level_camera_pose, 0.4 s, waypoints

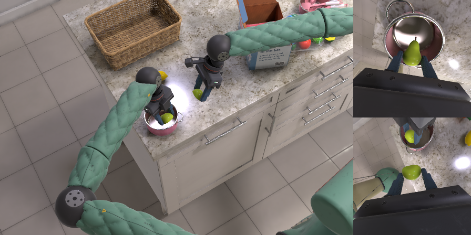R 24 1331 911, -31 93 -20, -36 8 93, 48. L -107 1430 874, 22 97 -13, 65 -5 76, 49. Camera 1500, -4 85 52, 100 5 0
R506833478469593480464508593048 L473858468522597487565495576049

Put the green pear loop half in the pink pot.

R506833478469593480464508593043 L473867468522597488565495576047
